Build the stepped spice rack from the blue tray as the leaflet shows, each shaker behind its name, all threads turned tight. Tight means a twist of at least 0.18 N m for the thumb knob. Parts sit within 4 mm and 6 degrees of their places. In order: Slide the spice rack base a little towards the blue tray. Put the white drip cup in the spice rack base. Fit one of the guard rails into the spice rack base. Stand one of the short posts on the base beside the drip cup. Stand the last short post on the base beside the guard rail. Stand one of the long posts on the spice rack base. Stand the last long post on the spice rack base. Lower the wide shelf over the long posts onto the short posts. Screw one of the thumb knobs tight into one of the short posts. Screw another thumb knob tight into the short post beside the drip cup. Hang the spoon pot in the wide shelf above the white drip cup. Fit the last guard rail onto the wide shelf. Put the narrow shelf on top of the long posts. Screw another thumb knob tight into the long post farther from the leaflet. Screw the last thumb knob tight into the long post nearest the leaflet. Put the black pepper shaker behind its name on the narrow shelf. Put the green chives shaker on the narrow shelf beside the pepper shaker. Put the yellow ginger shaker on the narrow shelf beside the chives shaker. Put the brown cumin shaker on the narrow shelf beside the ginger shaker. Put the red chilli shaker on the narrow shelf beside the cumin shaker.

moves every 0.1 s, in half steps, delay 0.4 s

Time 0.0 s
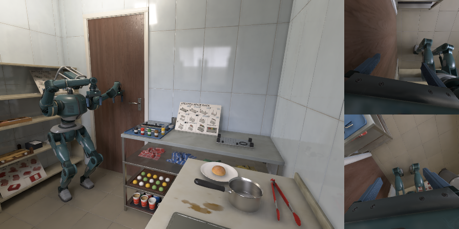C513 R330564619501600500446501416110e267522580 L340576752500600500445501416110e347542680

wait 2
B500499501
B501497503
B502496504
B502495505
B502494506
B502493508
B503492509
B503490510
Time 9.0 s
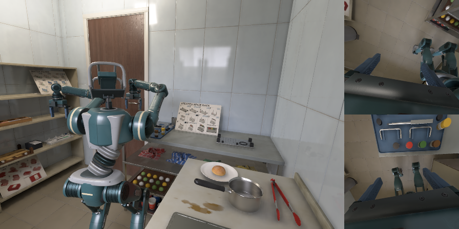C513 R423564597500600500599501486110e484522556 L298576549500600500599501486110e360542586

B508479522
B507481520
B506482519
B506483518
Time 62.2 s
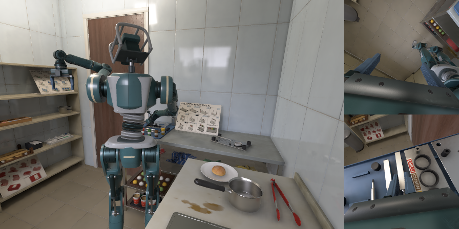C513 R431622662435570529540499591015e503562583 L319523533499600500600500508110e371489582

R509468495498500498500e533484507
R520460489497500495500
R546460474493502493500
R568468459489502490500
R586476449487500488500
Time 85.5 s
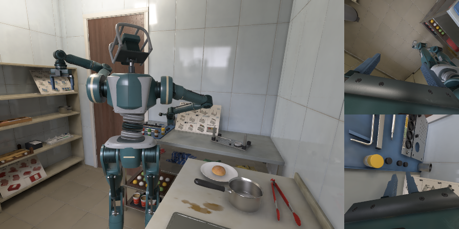C513 R491601626485567573494426567024e562540553 L319523533499600500600501508110e371489582

R431514531480502530500
R429516529478502527500e460510545
R429516529478502527500
R431514531476502527500
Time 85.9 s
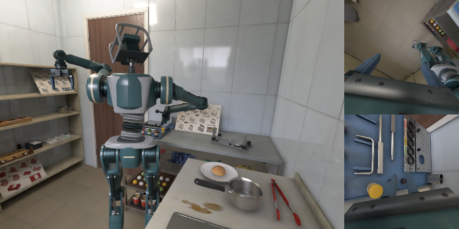C513 R476603633470571564511436576024e555544562 L319523533499600500600501508110e371489582

R431514531476502527500
R431514529474502525500
R432516527475502523500
R431514529475504523500
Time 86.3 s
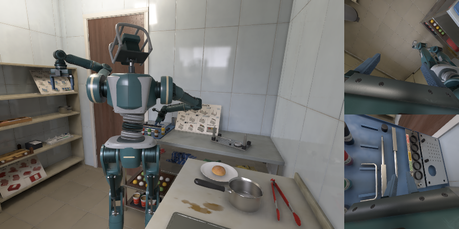C513 R461607640456573552524454585024e546547571 L319523533499600500600501508110e371489582

R431514529473504523500
R433512529473502521500
R440510526475502519500
R455508516480502513500
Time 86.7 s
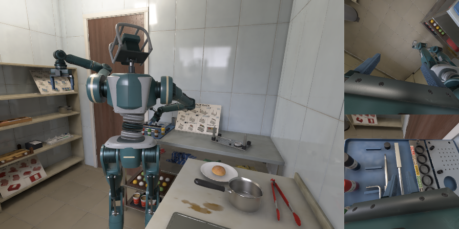C513 R446610646444573539532476591024e533549580 L319523533499600500600501508110e371489582

R473506508489502509500
R489502505495500503500
hold
hold
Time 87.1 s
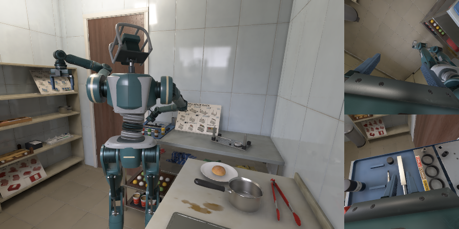C513 R433612652434570527535497594024e519553585 L319523533499600500600501508110e371489582

hold
R500506500
R500514500
R500524500
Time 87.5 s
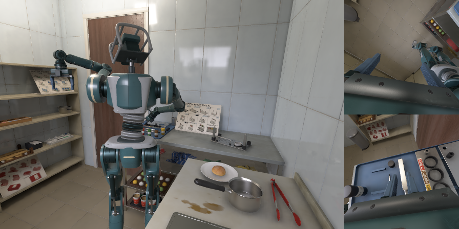C513 R432612652433570525535500594024e517554585 L319523533499600500600501508110e371489582

R500532502
R500532502
R502528500
R500520500
R500512500
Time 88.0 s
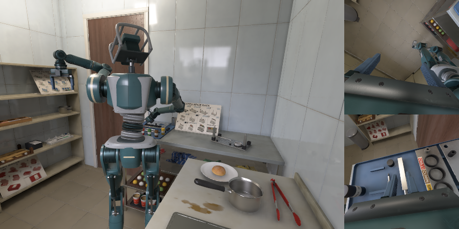C513 R432616652433570525535500594024e515556584 L319523533499600500600500508110e371489582

hold
R500502500
hold
hold
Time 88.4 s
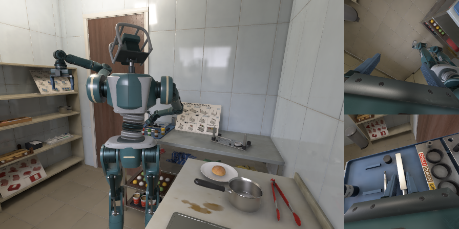C513 R432621653433570525535500594024e513559583 L319523533499600500600501508110e371489582

R500500500500500500476
hold
hold
hold
hold
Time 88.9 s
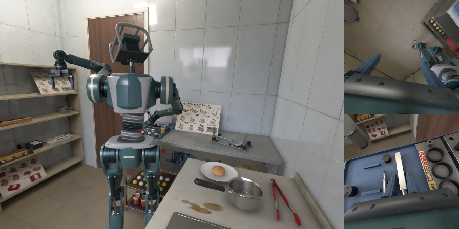C513 R432622653433570526535500594021e513559583 L319523533499600500600500508110e371489582

hold
R500492500
R500480500e511484506
R500462500e519474511
R502448500e523470509
R500448500e519474509
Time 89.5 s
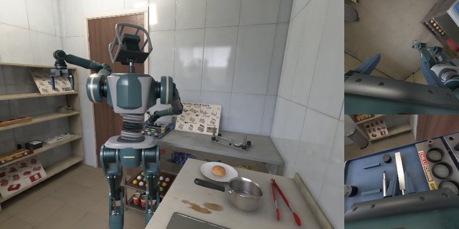C513 R432621652433570525535500594015e513559583 L319523533500600500600500508110e371489582

R500460500e515480506
R500480500e508490503
hold
R500498500
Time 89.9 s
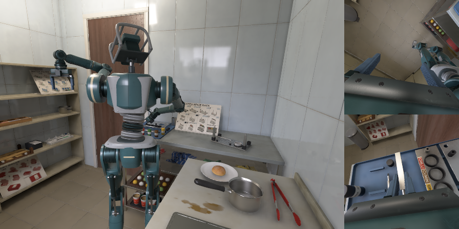C513 R432612653433570526535499594015e518553585 L319523533499600500600501508110e371489582

hold
hold
R500500500 B502495494
B504487484
